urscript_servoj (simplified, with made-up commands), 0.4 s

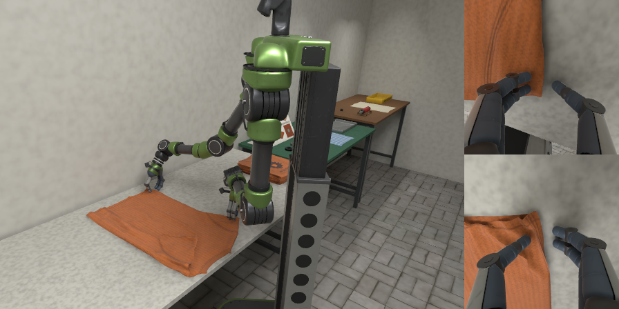R joints 28 23 58 44 -74 84, 607 -408 819, 12 -3 -99, -56 -83 -5, 34, tips 0 -26 145, 12 25 147, -12 25 146. L joints -75 -4 95 19 -63 141, 163 -171 821, 6 9 -99, -33 -94 -10, 32, tips 0 25 145, 12 -24 146, -12 -24 146. Torso joints 715. Base. Camera 153 1216 1670, 2 -93 -36, -100 -4 3
right: servoj([0.4807, 0.4096, 1.0099, 0.7617, -1.2921, 1.4697])
right: rq_move(186)
right: set_thumb([0.000, -0.026, 0.145])
right: set_index([0.012, 0.025, 0.147])
right: set_middle([-0.012, 0.025, 0.146])
left: servoj([-1.3115, -0.0673, 1.6633, 0.3382, -1.0954, 2.4544])
left: rq_move(190)
left: set_thumb([0.000, 0.025, 0.145])
left: set_index([0.012, -0.024, 0.146])
left: set_middle([-0.012, -0.024, 0.146])
set_torso([0.715])
set_base([0.000, 0.000, 0.0000])

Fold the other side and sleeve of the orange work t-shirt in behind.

right: servoj([0.4810, 0.4161, 0.9885, 0.7647, -1.2814, 1.4591])
right: rq_move(241)
right: set_thumb([0.000, -0.009, 0.139])
right: set_index([0.012, 0.011, 0.142])
right: set_middle([-0.012, 0.011, 0.142])
left: servoj([-1.3105, -0.0650, 1.6427, 0.3425, -1.0789, 2.4465])
left: rq_move(208)
left: set_thumb([0.000, 0.018, 0.143])
left: set_index([0.012, -0.019, 0.145])
left: set_middle([-0.012, -0.019, 0.145])
